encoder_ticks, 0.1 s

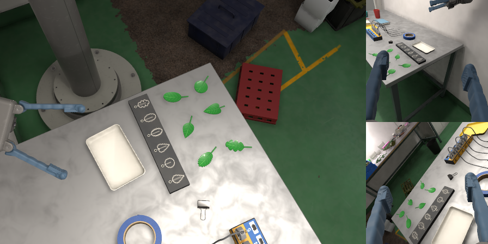R joints 162 35 119 126 73 83 -162, 420 -536 292, 93 19 -30, 5 -91 -41, 124. L joints 16 34 3 123 -98 96 -76, 410 129 303, 4 -98 -19, -100 -3 -8, 124. Camera 694 -717 1029, -9 38 -92, 94 34 4
3890,2448,3402,3480,2877,2996,201,124,2234,2438,2080,3449,938,3144,1185,124

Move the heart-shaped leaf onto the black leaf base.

3888,2445,3401,3481,2878,2996,206,124,2234,2438,2080,3449,938,3144,1186,124
